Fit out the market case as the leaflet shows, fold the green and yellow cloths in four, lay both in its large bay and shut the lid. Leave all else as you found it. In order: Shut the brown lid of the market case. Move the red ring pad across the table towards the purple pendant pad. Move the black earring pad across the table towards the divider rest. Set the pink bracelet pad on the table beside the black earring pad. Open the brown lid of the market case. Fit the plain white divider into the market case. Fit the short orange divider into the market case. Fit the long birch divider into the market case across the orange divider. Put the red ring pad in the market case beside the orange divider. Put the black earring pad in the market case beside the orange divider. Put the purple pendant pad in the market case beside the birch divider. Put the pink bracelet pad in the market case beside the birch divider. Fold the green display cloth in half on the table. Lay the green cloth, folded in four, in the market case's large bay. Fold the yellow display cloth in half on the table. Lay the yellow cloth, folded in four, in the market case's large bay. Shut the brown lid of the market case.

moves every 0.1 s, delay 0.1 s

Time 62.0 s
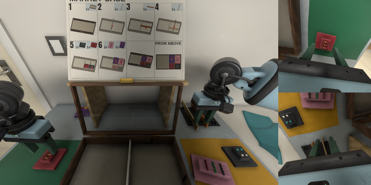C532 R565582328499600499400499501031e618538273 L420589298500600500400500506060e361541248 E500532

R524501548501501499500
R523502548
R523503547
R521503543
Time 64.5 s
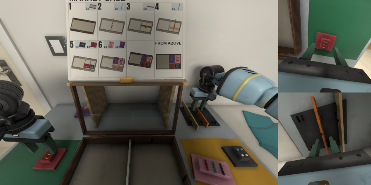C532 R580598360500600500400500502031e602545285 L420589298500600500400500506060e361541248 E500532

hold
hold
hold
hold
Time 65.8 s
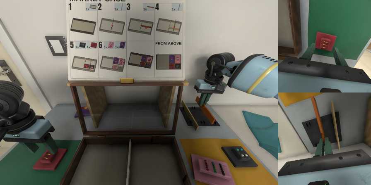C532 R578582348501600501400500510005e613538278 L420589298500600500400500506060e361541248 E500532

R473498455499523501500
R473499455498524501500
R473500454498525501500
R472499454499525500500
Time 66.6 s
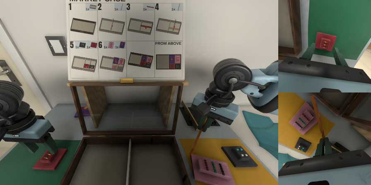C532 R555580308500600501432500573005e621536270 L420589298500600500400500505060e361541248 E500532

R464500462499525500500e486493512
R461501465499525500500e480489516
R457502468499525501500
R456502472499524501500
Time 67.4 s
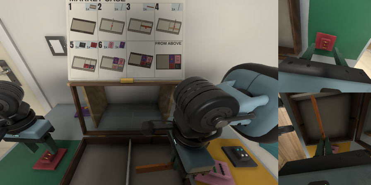C532 R521581282501600500495500600005e598528285 L420589298500600500400500505060e361541248 E500532

R495511497
R499510499
R500506500
hold
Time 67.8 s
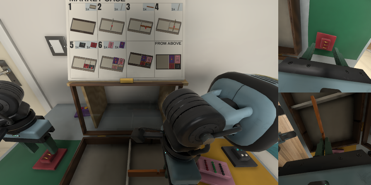C532 R519586281500600500499500600005e597531286 L420589298500600500400500506060e361541248 E500532

hold
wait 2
R500502501500501500500
R500503501499501499500e499497500
R499503500
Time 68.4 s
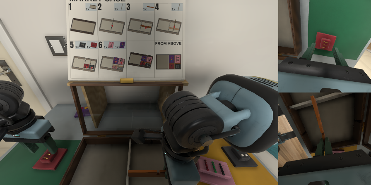C532 R519586281500600500500500600005e596530286 L420589298500600500400500506060e361541248 E500532

R499503500500500500500
R500503500
R501502500
R500502500
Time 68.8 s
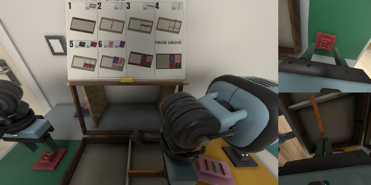C532 R519587281500600500500500600005e596530286 L420588298500600500400500506060e361541248 E500532

R500502499
R500501500
R500501501
R500502501
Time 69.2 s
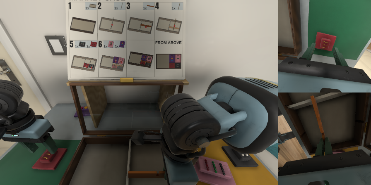C532 R519588281500600500500500600005e596530286 L420588298500600500400500506060e361541248 E500532

R500502500
R500501499
R500501500
hold
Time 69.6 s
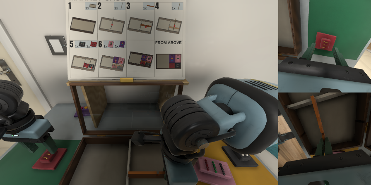C532 R519589281500600500500500600005e596531286 L420588298500600500400500506060e361541248 E500532

hold
hold
R501502500
R502504500
R502508500
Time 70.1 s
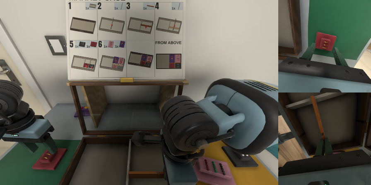C532 R520589281500600500500500600005e597532286 L420589298500600500400500506060e361541248 E500532

R502511500
R502513500
R502514501
R502513501
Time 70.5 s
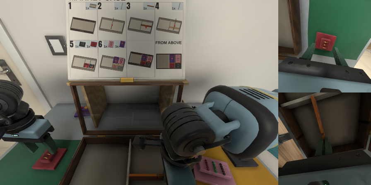C532 R520595281500600500500500600005e597535287 L420589298500600500400500506060e361541248 E500532

R501510501
R501506501
hold
hold
R501502500500500500523
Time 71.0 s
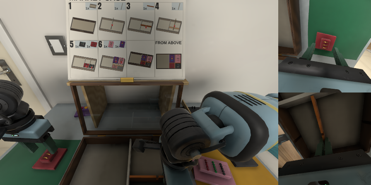C532 R520597281501600499500501600005e597536287 L420589298500600500400500506060e361541248 E500532

hold
hold
hold
hold
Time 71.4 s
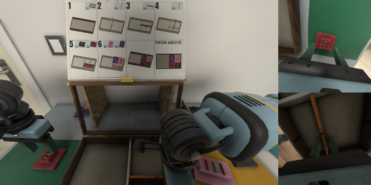C532 R520597281501600500500500600028e597536287 L420588298500600500400500506060e361541248 E500532

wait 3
R500494500
R500486500
R501476501500499500500
R505468502500498500503
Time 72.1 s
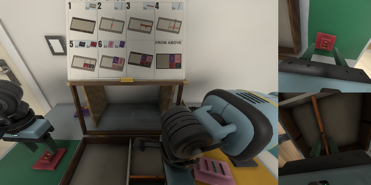C532 R520593281501600499500501600028e597533286 L420588298500600500400500506060e361541248 E500532

R518471505500492500500e520484487
R532479508500485500500
R543487511500481500500
R548494514500478500500
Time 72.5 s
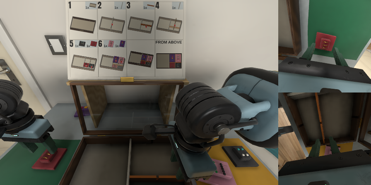C532 R530581284500600500484500599031e610530278 L420588298500600500400500506060e361541248 E500532

R547498519500476500500e536510472
R543498525500475500500e529509475
R537499533500474500500e518508483
R530500540501474499500e509507492
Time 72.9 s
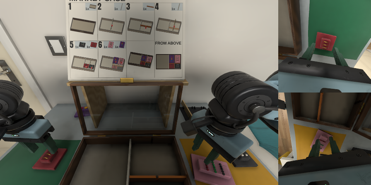C532 R550581294500600500449500586031e623535268 L420589299500600500400500506060e361541248 E500532

R522501545501475499500e499504502
R515502549501476499500
R511502550500477500500
R509502550500477500500
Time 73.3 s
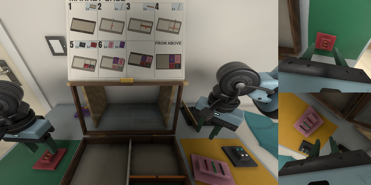C532 R559581314500600500421500561031e621537270 L420589298500600500400500505060e361541248 E500532

R509502551501477500500
R509502551502477500500
R508502551502477499500e475496519
R508502551501478499500
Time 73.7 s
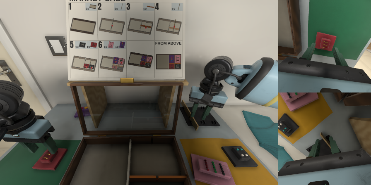C532 R564582336500600499405500531031e611538278 L420589298500600500400500506060e361541248 E500532

R507502546501480500500
R505505537501483500500
R502508523502490500500
R500510509
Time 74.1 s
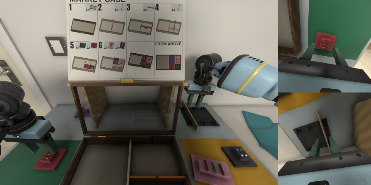C532 R567585354500600499400500504031e601539285 L420590299500600500400500505060e361541248 E500532

R499507502501499499500
hold
hold
hold
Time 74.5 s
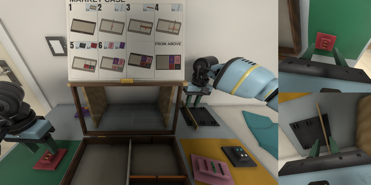C532 R567587355500600500400500502031e600540286 L420589299500600500400500506060e361541248 E500532

hold
R499505500
R499511501
R499518501
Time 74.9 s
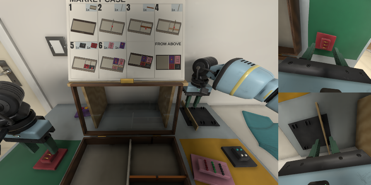C532 R567589355500600500400500502031e600541286 L420589299500600500400500506060e361541248 E500532

R499522501
R499520501500499501500
R499514501
R500507500
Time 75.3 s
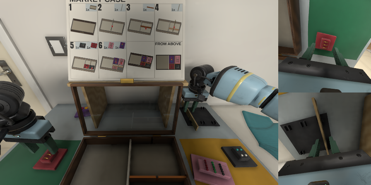C532 R567598356499600500400499501031e600545286 L420589299500600500400500506060e361541248 E500532

hold
hold
R500500500500500500469
hold
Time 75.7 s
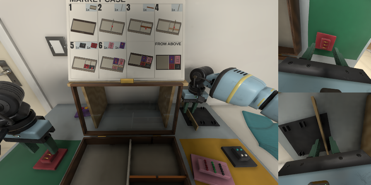C532 R567598355499600500400499501018e601545286 L420589299500600500400500506060e361541248 E500532

hold
hold
hold
hold
hold
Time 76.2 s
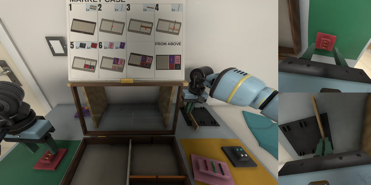C532 R567598355499600500400499501005e601545286 L420589299500600500400500506060e361541248 E500532

hold
R500494500
R499486500
R499474499
R500466495
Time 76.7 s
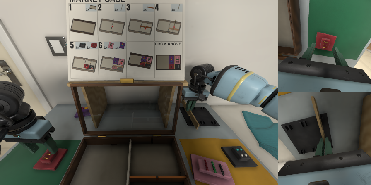C532 R566592355499600500400499501005e600542286 L420589299500600500400500506060e361541248 E500532

R501468479
R501477463
R503487453
R503495449
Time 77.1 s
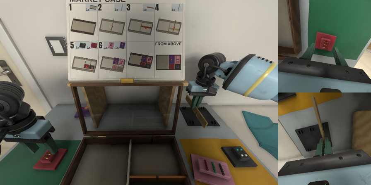C532 R567581341500600501400500501005e611538279 L420589299500600500400500506060e361541248 E500532

R503499448e532499473 Le499500500
R503500448e529498473
R501499448
R497499448499499500500
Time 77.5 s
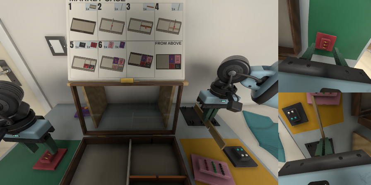C532 R568580318500600501400500501005e625538266 L420589298500600500400500506060e361541248 E500532

R490498449
R482499452
R473500456e499496501
R466500461e491492509
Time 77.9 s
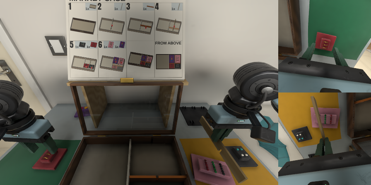C532 R561579298500600501400500500005e628538262 L420589298500600500400500505060e361541248 E500532

R460501466e482491519
R456501471e475492526
R453501479499499500500e467493532
R450501487e460491534
